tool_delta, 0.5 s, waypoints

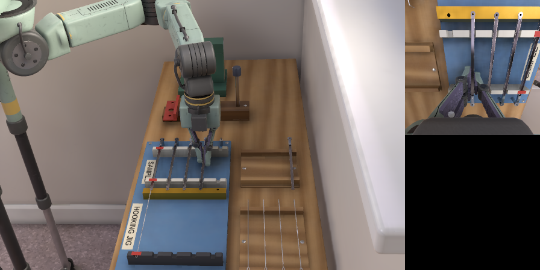R -44 755 963, 0 100 0, -100 0 7, 4. Camera 785, -4 59 81, 100 6 0

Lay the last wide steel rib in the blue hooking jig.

R500500500500500500516
